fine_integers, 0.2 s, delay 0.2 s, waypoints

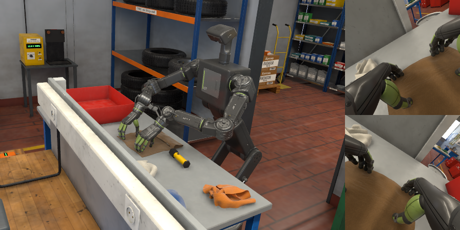R 572 -69 866, 1 17 -98, 100 6 2, 68, tips 15 6 125, 21 89 126, 5 90 125, -12 88 122, -28 90 109. L 559 74 866, 2 -17 -98, -100 -5 -1, 67, tips 15 -7 124, 21 -87 125, 4 -91 125, -12 -88 122, -26 -85 110. Base. Camera 1341 1493 1670, -52 -78 -36, -85 53 8
57160,-6942,86631,-20721,-22011,-2056,6846,1502,611,12451,2052,8948,12557,460,8967,12512,-1235,8754,12157,-2756,9001,10894,55943,7443,86608,21861,-20878,2047,6693,1521,-693,12447,2109,-8697,12508,430,-9075,12462,-1232,-8788,12160,-2623,-8535,11019,0,0,0

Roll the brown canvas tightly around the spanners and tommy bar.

56550,-7035,86209,-20654,-21863,-1767,6052,1505,1158,12445,2100,8401,12557,441,8683,12580,-1234,8309,12157,-2748,8514,10919,55406,7521,86212,21803,-20725,1826,5830,1522,-1108,12446,2108,-8266,12508,428,-8534,12540,-1231,-8237,12164,-2738,-8472,10912,-32,2,-2
